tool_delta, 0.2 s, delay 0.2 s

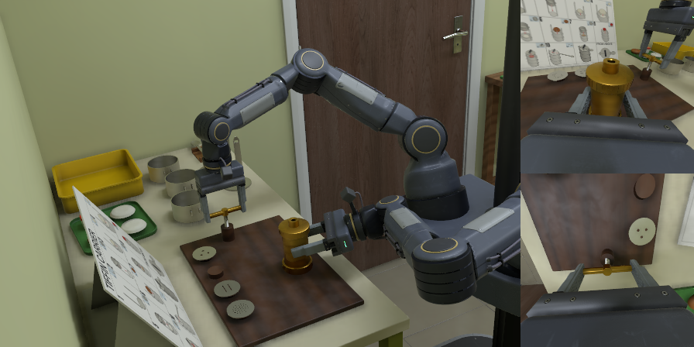R -160 695 1254, 0 100 0, -92 0 -40, 83. L 8 712 1108, -97 25 3, 3 0 100, 57. Base. Camera 786, -4 43 90, 99 10 0

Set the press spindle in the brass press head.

R503499451500500498490 L497500501500500500488
